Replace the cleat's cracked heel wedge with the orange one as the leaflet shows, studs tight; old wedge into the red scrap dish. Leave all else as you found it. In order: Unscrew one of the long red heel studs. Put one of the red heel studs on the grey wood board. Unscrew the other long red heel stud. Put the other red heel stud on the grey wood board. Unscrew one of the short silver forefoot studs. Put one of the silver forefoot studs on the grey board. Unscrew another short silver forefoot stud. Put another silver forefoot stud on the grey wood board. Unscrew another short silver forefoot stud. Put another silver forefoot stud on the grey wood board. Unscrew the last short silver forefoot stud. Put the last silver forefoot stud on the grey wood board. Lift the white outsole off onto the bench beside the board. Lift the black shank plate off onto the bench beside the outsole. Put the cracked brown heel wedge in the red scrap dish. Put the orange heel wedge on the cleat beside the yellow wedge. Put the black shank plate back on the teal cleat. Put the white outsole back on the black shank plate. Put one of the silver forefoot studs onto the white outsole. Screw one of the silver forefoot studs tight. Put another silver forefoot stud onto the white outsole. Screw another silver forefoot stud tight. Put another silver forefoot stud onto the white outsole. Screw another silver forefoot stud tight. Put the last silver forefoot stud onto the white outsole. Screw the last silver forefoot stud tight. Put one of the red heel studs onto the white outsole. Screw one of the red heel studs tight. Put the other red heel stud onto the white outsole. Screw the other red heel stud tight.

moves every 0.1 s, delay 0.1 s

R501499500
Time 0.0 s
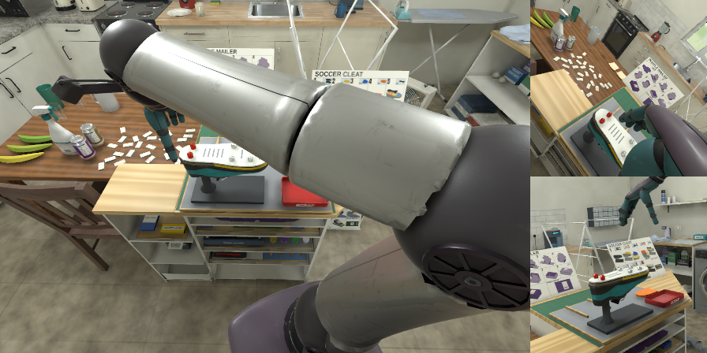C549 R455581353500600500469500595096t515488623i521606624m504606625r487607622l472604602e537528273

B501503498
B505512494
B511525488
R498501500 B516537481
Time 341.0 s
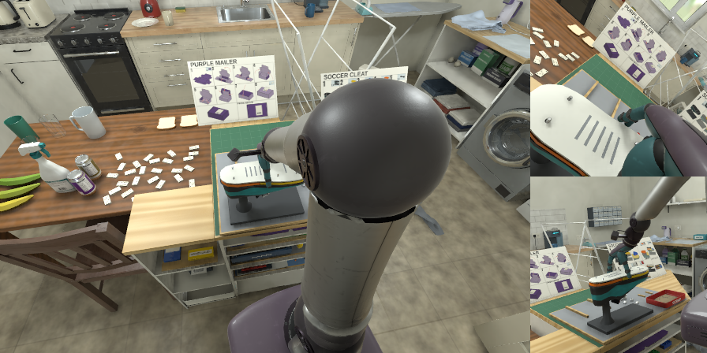C549 R505638382502600503482498598096t516488623i524605625m507606625r490542559l478540553e524529287

Rr500500504
Rr500500504l500500502
Rr500500502
Rr500500502l501500502
R501496500r500500501
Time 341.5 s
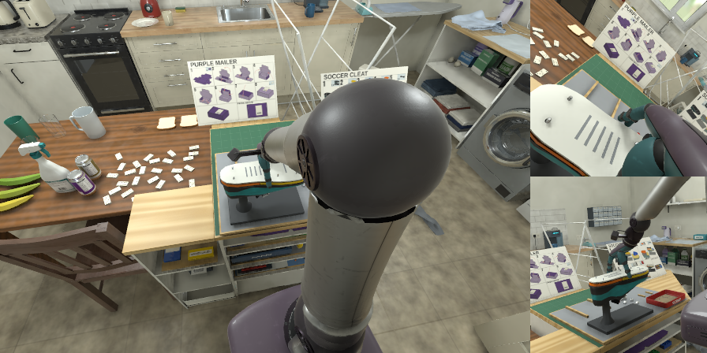C549 R505638382502600503482498598096t515487623i524606624m507606625r490540565l478539558e524529287

R501492500
R501485500500500501500l500500501
R501479499499500501500
R502477499498500502500
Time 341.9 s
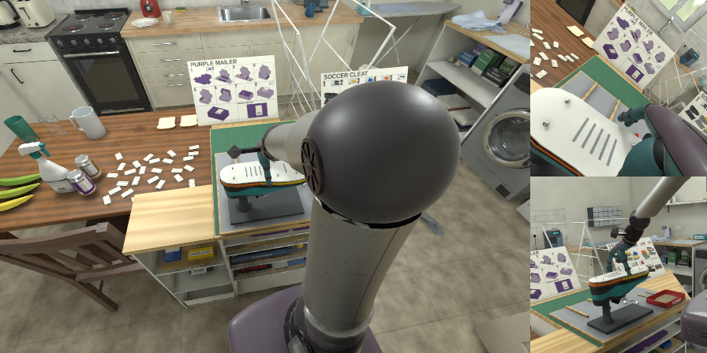C549 R505635382501600503482498598096t515488623i524606624m507606625r490540566l479539559e524529286

R502480499
R501485499
R501492499
hold
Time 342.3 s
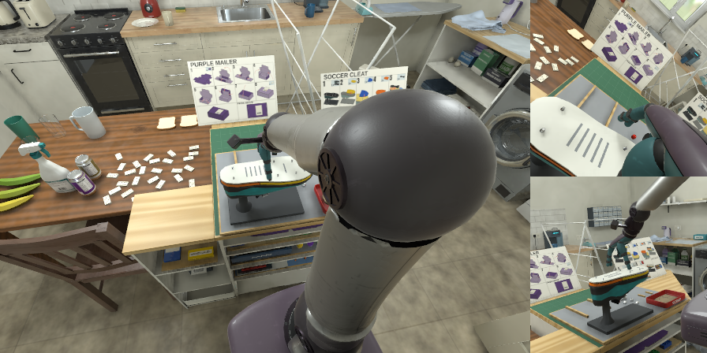C549 R505629382500600501482499598096t515488623i524606624m507606625r490540566l479539559e527529282

hold
hold
R505495502499495500500t500508501i500493501m500493500
R510492505499489500500t500513501i500488501m500488500
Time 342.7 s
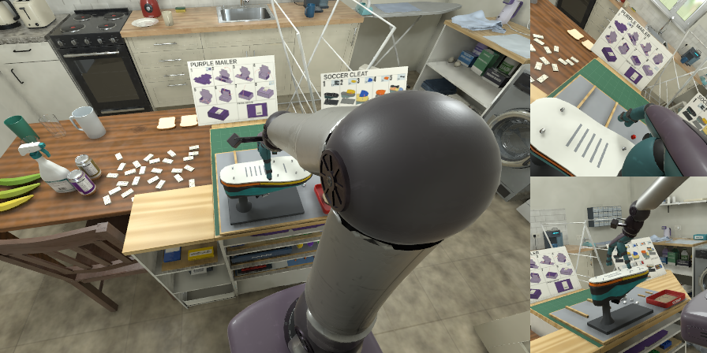C549 R505628382500600501482499598096t515488623i524605624m507606625r490540566l479539559e527529282

R519492511499483500500t500514501i500487500m500488500
R526495516500479500500t500510501i500489500m500488500
R531497520500476501500i500488500m500488500
R540499526500470501500t500503499i500487500m500488500
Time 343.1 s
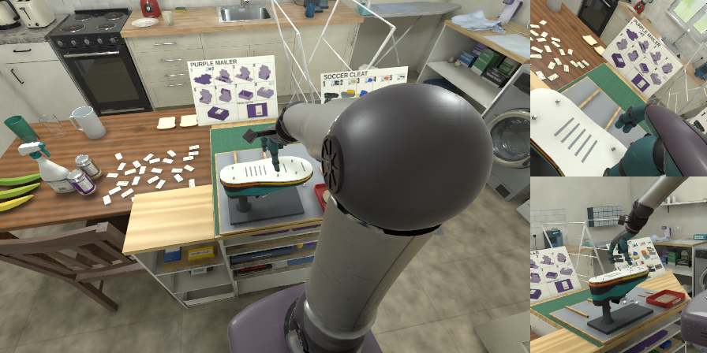C549 R511626385501600499465501594072t515503627i523589625m506591625r490540566l479539559e528529285

R549500533501464501500t500501498i500488500m500488500e514512553
R557507538501459501500t500507499i500488500m500488500
R562520540501455501500t500510500i500493500m500488500
R559538537501456501500t500511500i500495500m500495500
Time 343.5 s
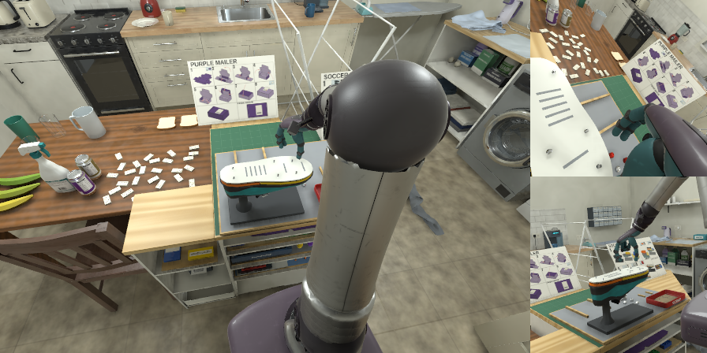C549 R526627396501600499431501573052t515508625i524574625m506575625r490540566l479539559e531532300

R549558530501463501500t500511500i500497500m500496500
R535574520501472501500t500511500
R522583512501481501500t500504499i500496499m500495499
R513584506501487501500t500503500i500499500m500499500
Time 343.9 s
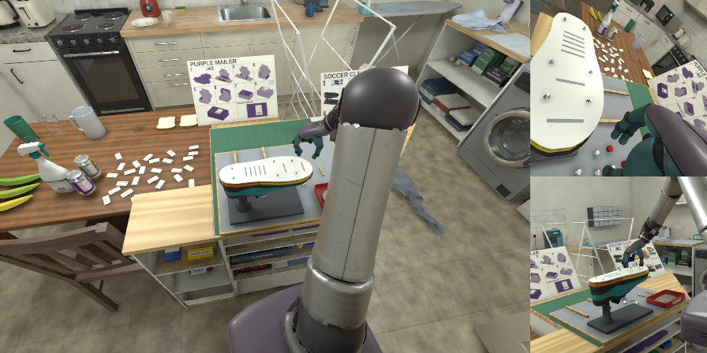C549 R541646405500600499408500540034t515521625i523570625m506570625r490540566l479539559e542545325

R508579504501491500500t501507499i500497500m500497499e517544541
R505568502501493500500t501517496i499493498m500493497r500500497l500500498
R503552500t500501500i500501500m500501500r500500501l500499500
R502535499r500500501
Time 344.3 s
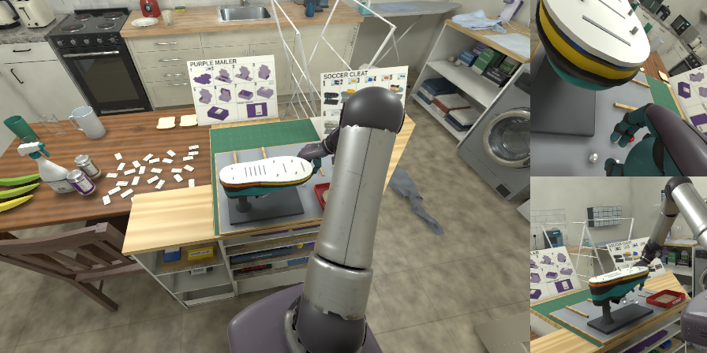C549 R544671407499600500404500529017t516532622i523564624m506564623r490540564l478539559e549560340

hold
R500507499
hold
R499500499
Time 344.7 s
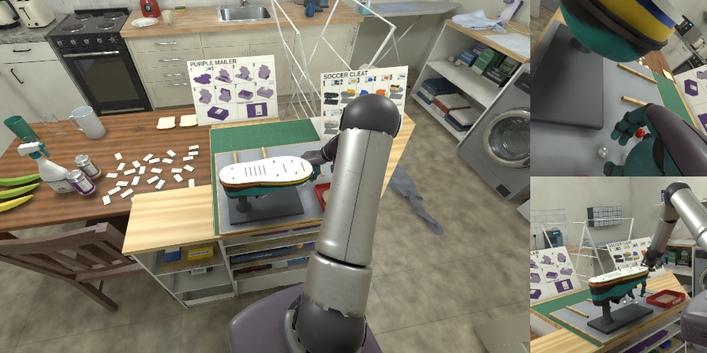C549 R544678407500600500404500529030t515524624i524569625m506569625r490540566l478538559e551565343

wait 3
R499499499
hold
R499499498
R499499498
hold
hold
R499507497t500501500
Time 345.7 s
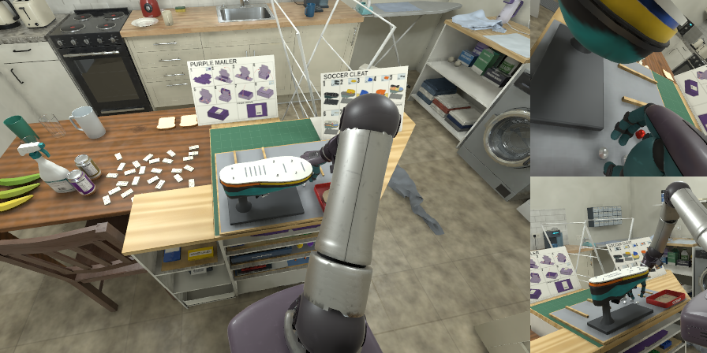C549 R544678407500600500404500529030t515524624i524569625m506569625r490540566l478538559e551565343

R498515495i500499500
R498520495
R499519497
R500513498
